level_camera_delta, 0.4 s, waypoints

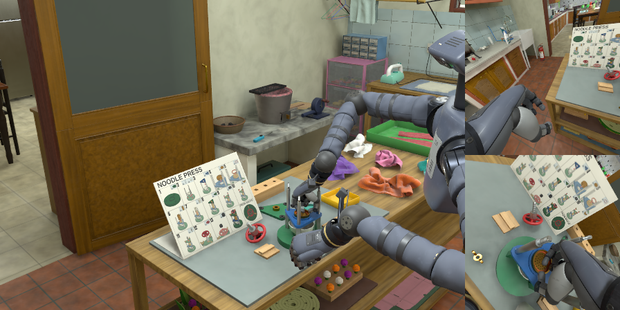R 239 858 1564, 23 97 0, -85 20 49, 5, tips 17 32 106, 18 62 108, 6 44 72, -10 39 63, -21 38 57. L 168 743 1106, 4 91 42, 100 0 -9, 15, tips 15 -26 124, 15 -68 125, 7 -43 74, -10 -40 66, -22 -39 59. Base. Camera 978, -1 37 93, 100 3 0

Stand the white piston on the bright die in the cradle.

R481379505509481521501t500500500i500500500m500500502r500501503l500501502 L500500500500500500501t500500500i500500500m500500500r500500500l500500500 B500500500
